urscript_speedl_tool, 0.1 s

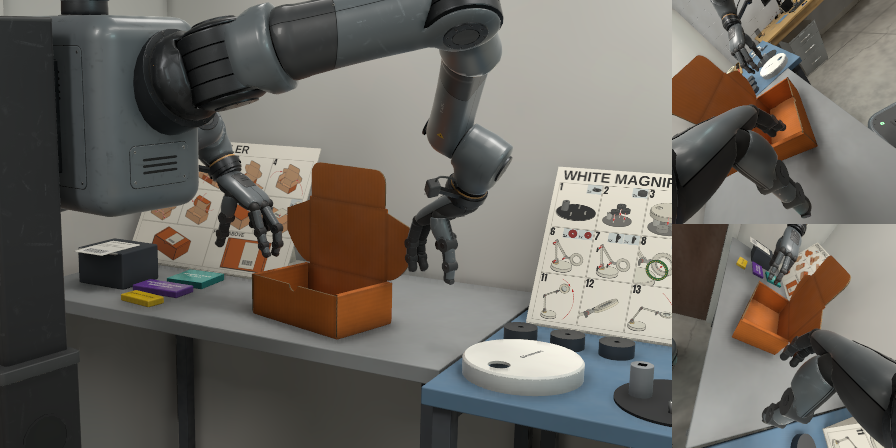R 159 362 1509, 1 100 1, -46 -1 89, 73, tips 17 2 123, 28 91 125, 6 92 125, -13 40 67. L -166 376 1748, -1 100 1, -85 -2 53, 96, tips 17 13 122, 29 -104 124, 6 -107 125, -13 -41 66. Base. Camera 494, 0 19 98, 100 -1 0

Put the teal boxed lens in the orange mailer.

speedl(in_tool([0.000, 0.000, 0.000, 0.00, 0.00, 0.00]), a=5) # right
rq_move(62) # right
set_thumb([0.000, 0.000, 0.000]) # right
set_index([0.000, 0.000, 0.000]) # right
set_middle([0.000, 0.000, 0.000]) # right
set_ring([0.000, 0.000, 0.000]) # right
speedl(in_tool([-0.114, 0.249, 0.017, 0.06, 0.08, -0.17]), a=5) # left
rq_move(0) # left
set_thumb([0.000, 0.000, 0.000]) # left
set_index([0.000, 0.000, 0.000]) # left
set_middle([0.000, 0.000, 0.000]) # left
set_ring([0.000, 0.000, 0.000]) # left
set_base([0.000, 0.000, 0.00])
